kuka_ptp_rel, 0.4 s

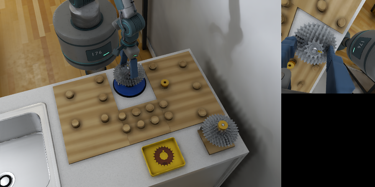R joints -10 17 127 -10 44 -75, 407 35 126, -11 -14 -98, -99 -3 12, 82. Torso joints 260. Base. Camera 1186 -298 1160, -48 26 -84, 47 88 0

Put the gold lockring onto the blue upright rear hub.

PTP_REL {A1 -1.36, A2 -3.29, A3 -3.37, A4 1.62, A5 5.99, A6 -0.57}
